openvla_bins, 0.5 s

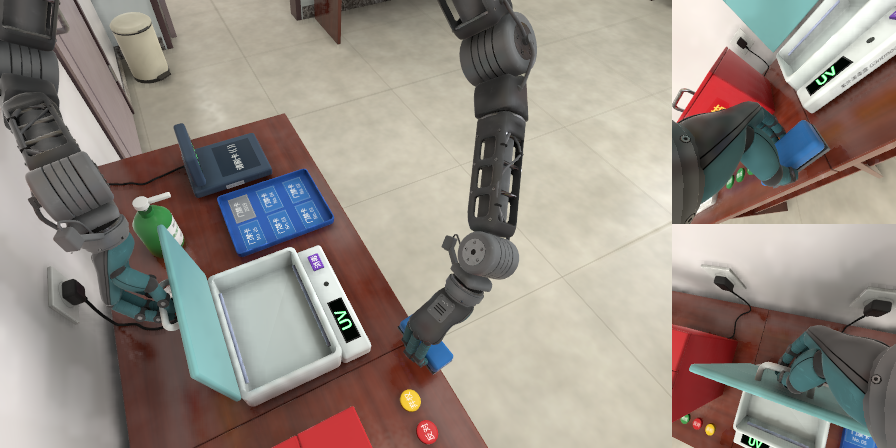R -256 130 591, 75 51 41, -65 66 38, 0, tips 16 48 121, 23 55 124, 5 42 119, -10 43 56. L 173 228 737, 10 72 69, 84 -43 32, 42, tips 14 -16 124, 21 -73 125, 4 -74 125, -12 -74 122. Base. Camera 809, 1 -58 -81

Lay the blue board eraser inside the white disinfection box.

128 128 128 128 128 128 0 128 128 128 128 128 128 128 128 128 128 128 128 65 92 96 127 135 136 71 130 120 124 127 133 126 128 131 127 128 129 128 128 128 128
